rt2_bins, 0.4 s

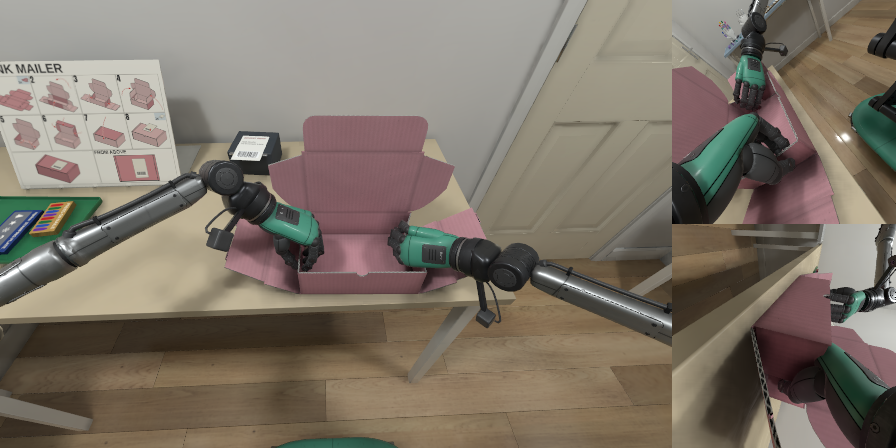R 513 -164 810, 82 4 -57, -5 100 0, 0, tips 10 42 124, 21 58 126, 3 54 125, -12 53 121, -28 52 109. L 451 52 830, -4 0 -100, 2 100 -1, 3, tips 16 -35 124, 21 -53 125, 4 -53 125, -13 -53 122, -27 -51 109. Base. Head -2 41. Camera 137 -1 1290, 67 -3 -74, -3 -100 1

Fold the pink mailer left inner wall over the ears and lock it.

0 128 128 128 128 128 128 255 128 128 128 128 128 128 128 128 128 128 128 128 128 128 128 134 136 167 128 135 166 156 127 142 128 128 112 128 128 114 128 129 113 127 127 112 128 128 128 128 128 128
